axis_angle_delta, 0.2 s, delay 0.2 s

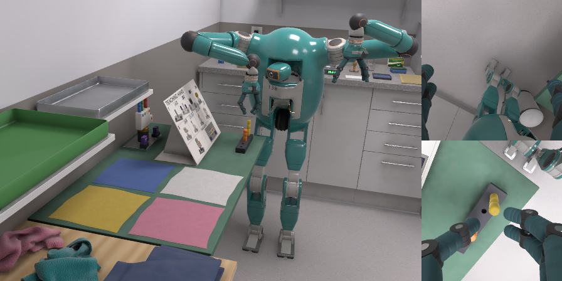R 282 -137 146, 1 0 -100, -58 81 -1, 27, tips 0 -22 146, 12 22 147, -12 22 147. L 340 296 353, 0 0 -100, 50 -87 0, 126, tips 0 75 145, 12 -74 147, -12 -74 147. Base. Camera 2300 161 776, -91 -22 -36, -24 97 3

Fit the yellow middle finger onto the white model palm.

right position: 0.1 0.3 -2.2; rotation: 0.22 -0.44 0.87 0.1; gripper: 2.7; thumb: 0.0 -0.1 0.0; index: 0.0 0.1 0.0; middle: 0.0 0.0 0.0
left position: 0.0 0.0 0.0
